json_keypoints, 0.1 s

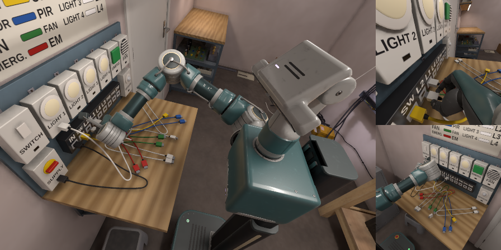R 649 -146 125, 65 -4 -76, 1 -100 6, 8, tips 16 31 124, 15 63 125, 7 45 63, -10 43 56, -22 42 51. Base. Camera 253 312 738, 3 -71 -71, -97 -19 15
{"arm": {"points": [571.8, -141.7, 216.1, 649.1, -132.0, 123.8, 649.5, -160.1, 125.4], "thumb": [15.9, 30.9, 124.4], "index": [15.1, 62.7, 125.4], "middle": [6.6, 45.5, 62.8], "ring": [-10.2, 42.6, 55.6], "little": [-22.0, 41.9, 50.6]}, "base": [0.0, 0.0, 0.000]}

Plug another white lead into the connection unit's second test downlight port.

{"arm": {"points": [570.6, -141.6, 215.1, 647.8, -136.0, 122.9, 648.8, -155.9, 124.7], "thumb": [17.9, 54.6, 115.9], "index": [19.0, 40.2, 116.8], "middle": [6.5, 45.5, 62.8], "ring": [-10.4, 42.4, 55.6], "little": [-21.3, 41.4, 51.1]}, "base": [0.1, 0.1, 0.000]}
